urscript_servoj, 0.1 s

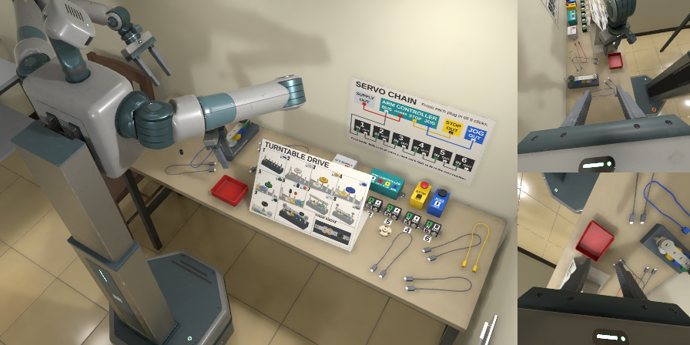R joints 79 30 -121 131 56 -83 -6, 393 -179 164, 9 -20 -98, 90 43 0, 62. L joints 101 57 -107 132 101 -47 -22, 453 128 403, 0 -57 -82, -100 0 0, 60. Torso joints 923. Base. Camera -555 -1052 1528, 52 40 -75, 54 -84 -8
servoj([1.3757, 0.5281, -2.1114, 2.2897, 0.9731, -1.4512, -0.0992]) # right
rq_move(132) # right
servoj([1.7550, 1.0007, -1.8687, 2.3034, 1.7642, -0.8262, -0.3797]) # left
rq_move(135) # left
set_torso([0.923])
set_base([0.000, 0.000, 0.0000])

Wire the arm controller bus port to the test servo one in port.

servoj([1.2840, 0.2741, -2.1704, 2.1568, 0.9330, -1.6330, 0.0289]) # right
rq_move(141) # right
servoj([1.7507, 1.0020, -1.8706, 2.3031, 1.7609, -0.8227, -0.3822]) # left
set_torso([0.925])
set_base([0.000, 0.000, -0.0004])
